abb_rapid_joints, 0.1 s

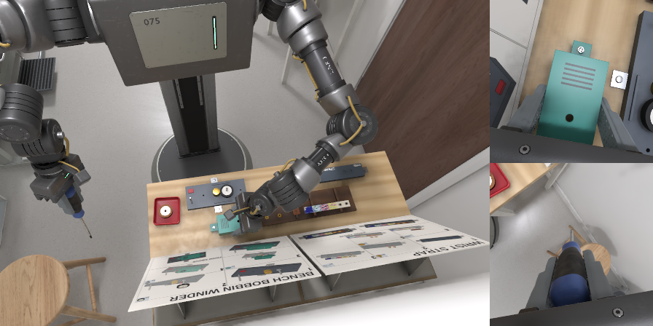R joints 129 45 -139 144 -61 -18 -66, 421 -338 242, 34 -7 -94, 84 -43 33, 29. L joints 65 22 -86 88 -61 -10 -126, 499 51 30, -2 -42 -91, -100 6 0, 58. Torso joints 771. Base. Camera 753 -26 1002, -41 15 -90, 24 97 5
T_ROB_R: MoveAbsJ [129.2,45.1,-138.5,143.5,-61.5,-17.9,-66.0], vmax, fine, tool0;
T_ROB_R: g_MoveTo 28.9;
T_ROB_L: MoveAbsJ [64.9,22.4,-86.5,88.4,-60.8,-9.5,-125.7], vmax, fine, tool0;
T_ROB_L: g_MoveTo 57.5;
Set_torso [770.8];
Set_base [0.0,0.0,0.0];

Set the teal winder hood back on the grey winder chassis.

T_ROB_R: MoveAbsJ [129.2,45.1,-138.5,143.6,-61.5,-17.9,-65.9], vmax, fine, tool0;
T_ROB_R: g_MoveTo 1.5;
T_ROB_L: MoveAbsJ [68.4,23.6,-84.5,94.8,-65.2,-8.9,-119.1], vmax, fine, tool0;
T_ROB_L: g_MoveTo 47.6;
